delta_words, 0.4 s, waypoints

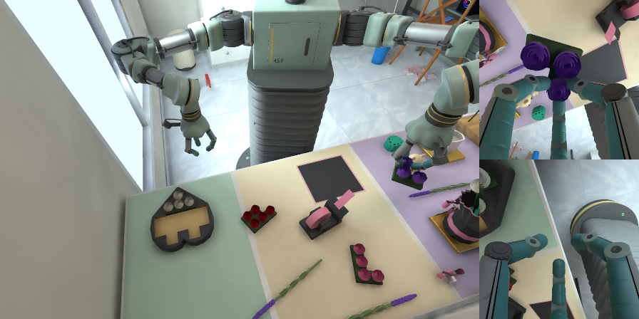R -175 642 565, 0 100 0, 53 0 85, 34, tips 0 -25 147, 22 13 146, -22 12 146. L 418 537 399, 1 100 0, -96 1 -28, 24, tips 0 20 146, 18 -11 147, -17 -10 146. Base. Camera 791, -5 78 62, 100 6 0

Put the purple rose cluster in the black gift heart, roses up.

R right 0 open 1t500500500i500500500m500500500 L left 8 up 1 near 2 ccw 2 close 15t500494497i491505496m509505496
